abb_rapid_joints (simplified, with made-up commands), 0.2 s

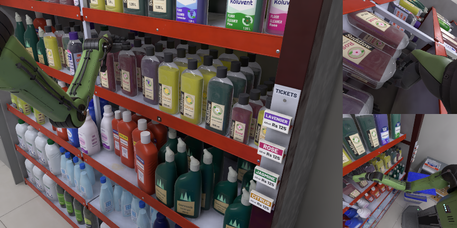R joints 32 6 91 -40 -80, 741 -256 232, 75 -65 -14, 66 75 0, 28, tips 18 27 124, 22 70 125, 4 69 125, -12 65 122. Torso joints 930. Base. Camera -434 -622 534, 88 13 -46, 14 -99 0
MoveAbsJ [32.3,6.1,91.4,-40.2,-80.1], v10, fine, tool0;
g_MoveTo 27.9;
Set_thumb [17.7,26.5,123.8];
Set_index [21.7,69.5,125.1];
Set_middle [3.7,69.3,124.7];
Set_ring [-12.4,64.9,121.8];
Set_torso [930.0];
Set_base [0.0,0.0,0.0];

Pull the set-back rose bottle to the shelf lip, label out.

MoveAbsJ [31.4,5.4,93.6,-41.2,-80.6], v60, fine, tool0;
g_MoveTo 12.5;
Set_thumb [16.6,53.4,113.8];
Set_index [20.6,51.4,119.7];
Set_middle [4.0,60.0,121.5];
Set_ring [-12.4,64.8,121.8];
